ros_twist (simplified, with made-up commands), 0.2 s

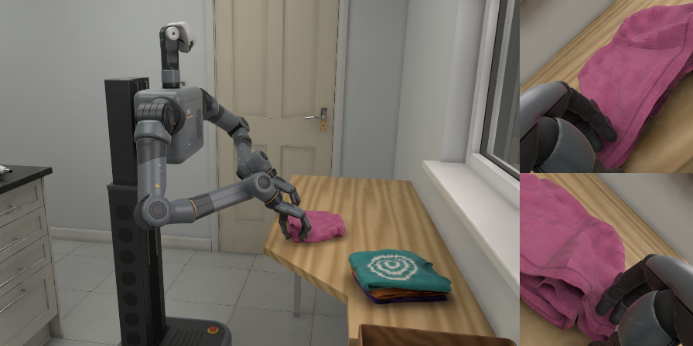R 502 -129 25, 9 2 -100, 98 16 9, 28, tips 17 25 124, 25 69 125, 6 69 124, -15 69 121. L 454 108 28, 8 -2 -100, -99 13 -8, 27, tips 16 -25 123, 26 -69 125, 6 -69 124, -15 -69 121. Base. Camera 576 -1524 614, -13 96 -26, 99 14 0

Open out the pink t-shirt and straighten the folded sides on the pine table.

right_twist: {linear: {x: -0.001, y: 0.000, z: -0.008}, angular: {x: 0.00, y: 0.00, z: 0.00}}
right_gripper: {position: 0.028}
right_thumb: {thumb_x: 0.000, thumb_y: 0.000, thumb_z: 0.000}
right_index: {index_x: 0.000, index_y: 0.000, index_z: 0.000}
right_middle: {middle_x: 0.000, middle_y: 0.000, middle_z: 0.000}
right_ring: {ring_x: 0.000, ring_y: 0.000, ring_z: 0.000}
left_twist: {linear: {x: -0.004, y: 0.001, z: -0.008}, angular: {x: 0.01, y: 0.04, z: 0.00}}
left_gripper: {position: 0.028}
left_thumb: {thumb_x: 0.000, thumb_y: 0.000, thumb_z: 0.000}
left_index: {index_x: 0.000, index_y: 0.000, index_z: 0.000}
left_middle: {middle_x: 0.000, middle_y: 0.000, middle_z: 0.000}
left_ring: {ring_x: 0.000, ring_y: 0.000, ring_z: 0.000}
cmd_vel: {linear: {x: 0.000, y: 0.000}, angular: {z: 0.00}}
